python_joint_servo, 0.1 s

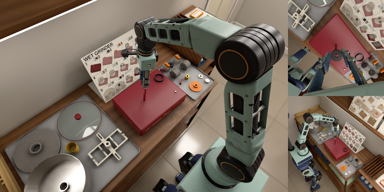R joints -4 22 -12 99 5 61 -70, 508 -48 271, -1 0 -100, 87 -50 -1, 40. Torso joints 398. Base. Camera 159 327 926, 36 -40 -84, -70 -72 4
arm.servo_j([-0.063, 0.376, -0.208, 1.722, 0.090, 1.060, -1.223])
arm.gripper.move(0.040)
torso.move(0.398)
base.move(0.000, 0.000, 0.000)

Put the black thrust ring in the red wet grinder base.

arm.servo_j([-0.065, 0.377, -0.206, 1.735, 0.090, 1.046, -1.221])
arm.gripper.move(0.031)
